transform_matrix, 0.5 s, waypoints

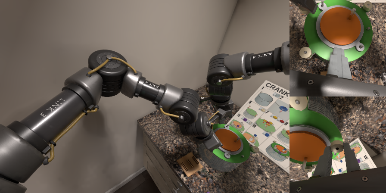R 561 -281 163, 5 -34 -94, 99 14 0, 24. L 450 -231 160, 25 -59 -77, -92 -39 0, 0. Base. Camera 132 11 674, 72 9 -69, 13 -99 0
right matrix: -0.129 0.991 0.047 0.561 0.931 0.137 -0.339 -0.281 -0.343 0.000 -0.940 0.163; gripper: 0.024
left matrix: 0.293 -0.923 0.251 0.450 -0.708 -0.386 -0.592 -0.231 0.642 -0.004 -0.766 0.160; gripper: 0.000
base: 0.000 0.000 0.000

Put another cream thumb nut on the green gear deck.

right matrix: -0.663 0.708 0.245 0.555 0.666 0.706 -0.239 -0.329 -0.343 0.005 -0.939 0.185; gripper: 0.000
left matrix: 0.293 -0.923 0.251 0.450 -0.708 -0.386 -0.591 -0.231 0.642 -0.004 -0.766 0.160
